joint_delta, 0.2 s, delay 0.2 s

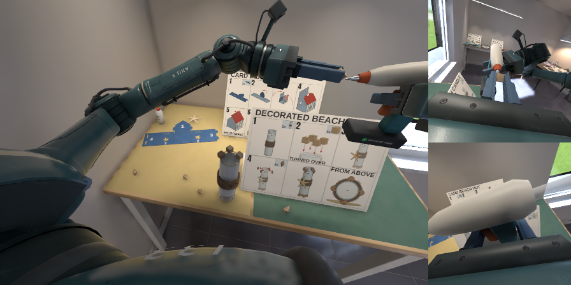R joints 62 43 -40 125 39 -82 -136, 539 -154 392, 87 24 -43, 26 -97 0, 55. L joints 72 36 -57 97 -47 40 -49, 492 -24 438, 6 -100 -4, -100 -6 2, 15. Torso joints 471. Base. Camera 104 36 564, 65 32 -69, 44 -90 0

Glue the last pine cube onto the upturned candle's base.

R502499500501501497501498 L487536526500528562478497 B500500500
